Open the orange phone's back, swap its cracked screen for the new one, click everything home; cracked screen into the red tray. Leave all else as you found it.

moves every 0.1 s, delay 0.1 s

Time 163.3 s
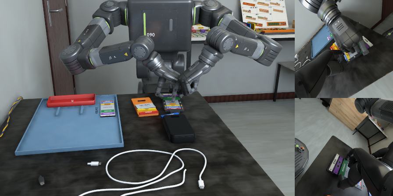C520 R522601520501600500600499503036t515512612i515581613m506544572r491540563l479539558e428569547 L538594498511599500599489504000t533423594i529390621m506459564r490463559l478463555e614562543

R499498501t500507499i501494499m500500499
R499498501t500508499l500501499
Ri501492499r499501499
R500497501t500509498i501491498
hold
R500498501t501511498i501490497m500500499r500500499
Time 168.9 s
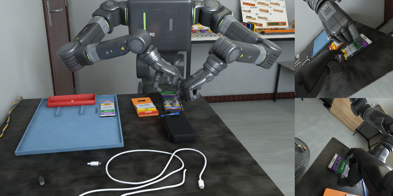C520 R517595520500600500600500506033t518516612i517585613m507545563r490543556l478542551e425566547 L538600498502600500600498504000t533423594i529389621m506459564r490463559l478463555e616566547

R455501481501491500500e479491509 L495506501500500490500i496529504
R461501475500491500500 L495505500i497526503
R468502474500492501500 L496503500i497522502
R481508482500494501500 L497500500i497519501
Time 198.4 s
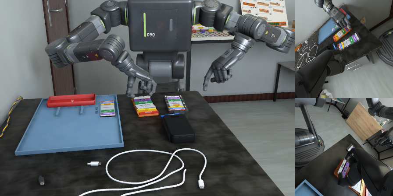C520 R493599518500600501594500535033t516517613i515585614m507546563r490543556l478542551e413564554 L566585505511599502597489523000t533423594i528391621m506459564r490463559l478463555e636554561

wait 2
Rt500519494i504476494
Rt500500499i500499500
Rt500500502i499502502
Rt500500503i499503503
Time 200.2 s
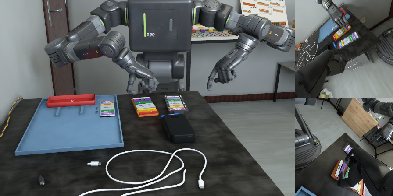C520 R496596517500600501598500521026t516518608i516575608m507544574r490540566l479539559e412563553 L571585505511599502597489523000t533423594i528391621m506459564r490463559l478463555e637553563

R526499487500546500500t501510500i501489500 L511499501
R528500486500548499500i501495500
R529499486499549499500t501505500i501495500
R529499486499550499500t500505500i500496500
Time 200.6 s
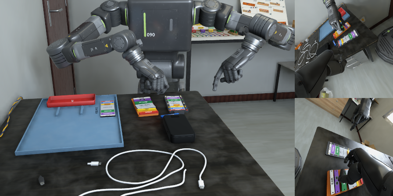C520 R506595511500600501591501459010t517529607i518565608m507544574r490540566l479539559e414564552 L575585505511599502597489523000t533423594i528391621m506459564r490463559l478463555e639552566

R528499486499550500500t500501498i501491497m500500499r500500499
R528499486499549500500t500497500i500498500m500500501r500499500
R527499486499548500500t500501500r500499500
R525501487499545500500t501508497i501494497m500500499r500500499l500500499
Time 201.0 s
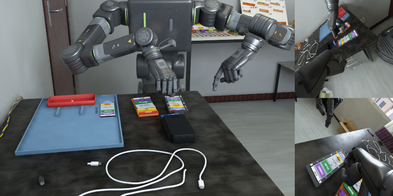C520 R518595506501600500546500411006t518530606i518559607m507543574r490540566l479539559e429568546 L575585505511599502597489523000t533423594i528391621m506459564r490463559l478463555e639552566

R518506491500533501500t500501500i500501500m499500500r500501500l500500501
R511511495500520501500t500500501
R504509498500509501500m500500501
hold
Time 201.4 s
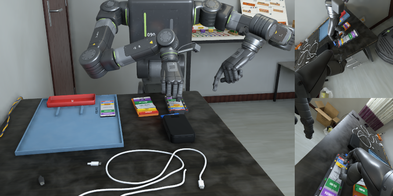C520 R525598502501600500507500400004t518533606i518560607m506543574r490541566l478539560e447572543 L575585505511599502597489523000t533423594i528391621m506459564r490463559l478463555e639552566

R499501501
hold
hold
hold
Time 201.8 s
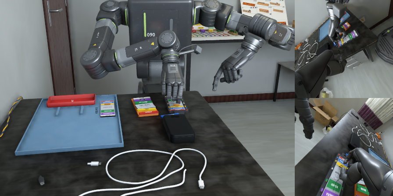C520 R525599502500600500506500400004t518533607i518561608m506543574r490541566l478539560e449573543 L574585505511599502597489523000t533423594i528391621m506459564r490463559l478463555e639552566

hold
R498502501e498499500
R497506501e496501501
R497509501e497503502
R499509501e498504502
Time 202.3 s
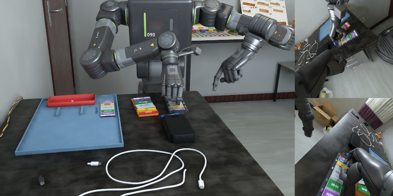C520 R525601502500600500506500400004t518533607i518561608m506543574r490541566l478539560e448572543 L575586505511599502597489523000t533423594i528391621m506459564r490463559l478463555e639552566

R500507501
R499505501
R499503501
hold
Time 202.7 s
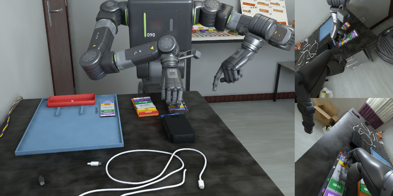C520 R525603502500600500506500400004t518533607i518561607m506543574r490541566l478539560e447574544 L575585505511599502597489523000t533423594i528391621m506459564r490463559l478463555e639552566

hold
R499501501500500500500t500503500i500498501
Rt500505500i500496501 L499499500
Ri500496501
Ri501496500
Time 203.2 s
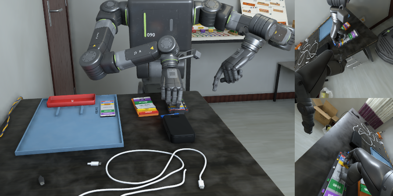C520 R525603502500600499506499400000t518536606i518559607m506543574r490541566l478539560e447574544 L575586505511599502597489523000t533423594i528391621m506459564r490463559l478463555e639553565

Rt500497500i501496500
Rt500496500i500496500
Ri500496500
Rt500505497i500497498m500500499r500500499l501500499
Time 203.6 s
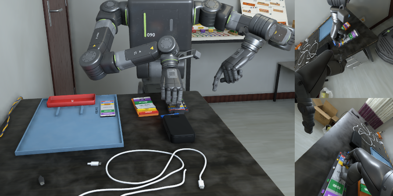C520 R525603502500600499506499400000t518536606i519553607m506543574r490541566l478539560e447574544 L574585505511599502597489523000t533423594i528391621m506459564r490463559l478463555e639553565

Rt501512494i501493495m500500497r500500497l501500497
Rt502516492i502489493
R499500501i502490494m500500497r500500497l501500497
Ri502489493m500500497r500500497l501500497
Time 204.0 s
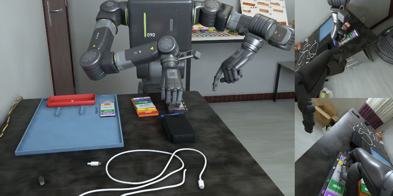C520 R525604502500600500506500400000t517538605i519551606m507543572r490541564l479539558e447574544 L574585505511599502597489523000t533423594i528391621m506459564r490463559l478463555e639553565

Rt502514492m500500497r500500497
Rm500500497r500500497l500500498
Rm500500497r500500497l500500498
hold
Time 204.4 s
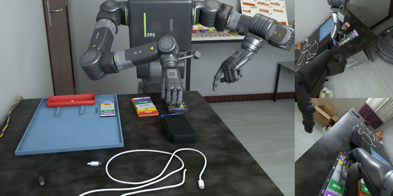C520 R525603502500600500506500400000t518538605i520551606m507544568r490540560l479539555e447574544 L574585505511599502597489523000t533423594i528391621m506459564r490463559l478463555e639553565

Rm500500497r500501498l500501498
hold
R499499501
R499497501m500501498r499501499l500501499
R499494501
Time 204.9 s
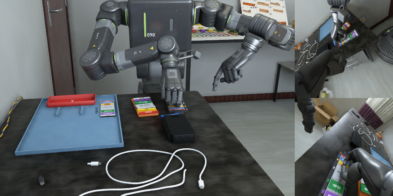C520 R525603502500600500506500400000t518538605i520551606m507544564r491541557l479540552e447574544 L574585505511599502597489523000t533423594i528391621m506459564r490463559l478463555e639553565

R500490501t502515492i502487492m500501499r499501499l500501499
R500488501
R500488501
R499489501
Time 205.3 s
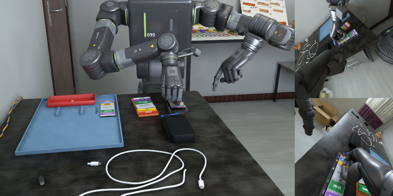C520 R525601502500600500506500400000t517539606i520551607m507545563r490542556l478542551e448573543 L574585505511599502597489523000t533423594i528391621m506459564r490463559l478463555e639553565

R499491501
R499494500
hold
R499498501
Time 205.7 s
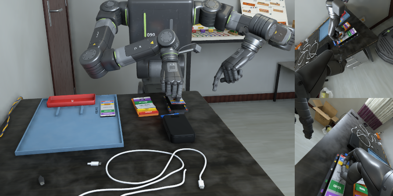C520 R525598502500600500506500400000t517539607i520551607m507545563r490542556l478542551e448572542 L574585505511599502597489523000t533423594i528391621m506459564r490463559l478463555e639553565

hold
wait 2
R499495501
R498491501500501500500
R488489502500505500500
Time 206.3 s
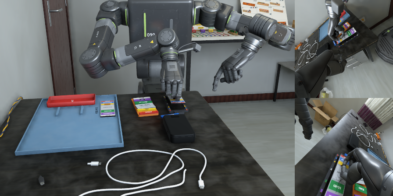C520 R524596502500600500506500400000t517539607i520551607m507545563r490542556l478542551e448571542 L574585505511599502597489523000t533423594i528391621m506459564r490463559l478463555e639553565

R475492504500511500500e485491499
R460495506500517500500e473490501
R449497507500522500500e469495505
R443499508500524500500e468501510
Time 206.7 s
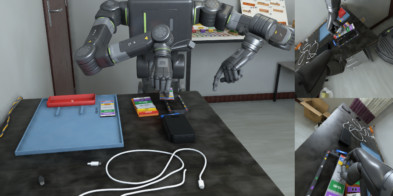C520 R513594503500600500488500401000t517539607i520551607m507545563r490542556l478542551e443569542 L574585505511599502597489523000t533423594i528391621m506459564r490463559l478463555e639552565

R442499508500525500500e465493509
R442499509500526500500e462482507
R442499509500526500500e461474507
R441499508501525501500e460468508
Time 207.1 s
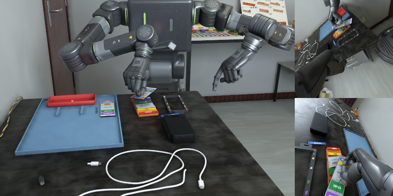C520 R490594506501600499455500411000t517539607i520551607m507545563r490542556l478542551e428566545 L574585505511599502597489523000t533423594i528391621m506459564r490463559l478463555e639553565

R441498508501525501500e461466510
R442498508501525500500e463469514
R443499509500525500500e466474517
R442499508500525500500e469478520
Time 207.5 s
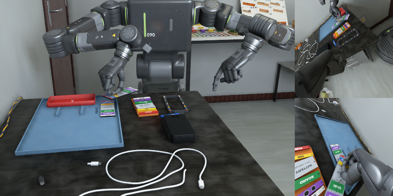C520 R467594509500600499427500432000t517539607i520551607m507545563r490542556l478542551e412553549 L574585505511599502597489523000t533423594i528391621m506459564r490463559l478463555e639552566

R442499508500525500500e472482522
R443498508500525500500e473483524
R443499508501525501500e476479523
R445499508501524501500e478474522
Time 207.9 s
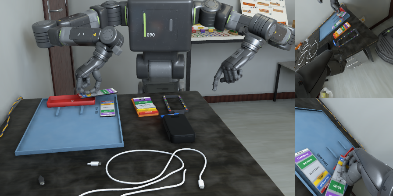C520 R444594511500600499408500461000t517539607i520551607m507545563r490542556l478542551e399545558 L574585505511599502597489523000t533423594i528391621m506459564r490463559l478463555e639552566

R449498507500522500500e482473520
R460499506500517500500e486477516
R471498504500512500500e492484510
R485499503500507500500e496492505
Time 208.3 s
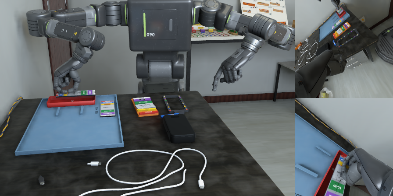C520 R425594513500600500401500488000t517539607i520551607m507545563r490542556l478542551e392535567 L574585505511599502597488523000t533423594i528391621m506459564r490463559l478463555e639552566

hold
R499499501
hold
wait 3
R500506500
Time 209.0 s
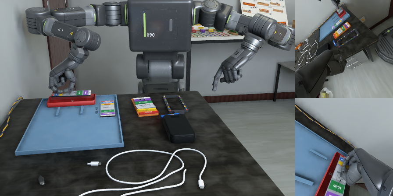C520 R422594514500600500400500492000t517539607i520551607m507545563r490542556l478542551e390533568 L574585505511599502597488523000t533423594i528391621m506459564r490463559l478463555e639553565

R500514500
R500518500500499500500
R500515500 L500499501
R499508501
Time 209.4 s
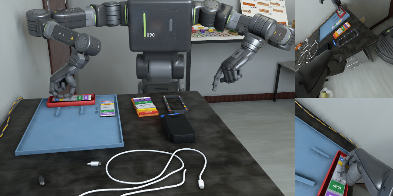C520 R422600513500600500400500491000t517539607i520551607m507545563r490542556l478542551e391535568 L574585505511599502597488523000t533423594i528391621m506459564r490463559l478463555e639553565

R500502501
R500499501
hold
hold
Rt501508495i501493495
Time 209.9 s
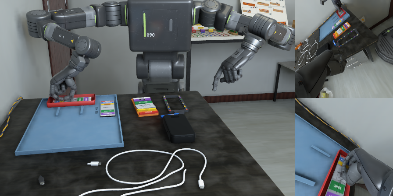C520 R422601513500600500400500491000t517539607i520551607m507545563r490542556l478542551e391536568 L574585505511599502597488523000t533423594i528391621m506459564r490463559l478463555e639553565

Rt501500500i500499500
Rt500499500i499501500
Rt500497500i498502500
Rt500497500i500503500
